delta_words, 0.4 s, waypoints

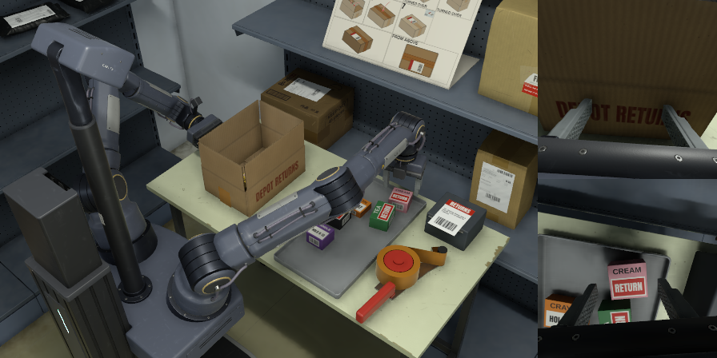R 313 1142 1252, 5 99 9, 90 0 -44, 76. L -192 1141 1463, 74 24 -63, -65 1 -76, 90. Base. Camera 1218, -3 66 75, 100 5 0

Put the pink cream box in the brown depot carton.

R left 1 down 39 away 1 L right 0 B500500500
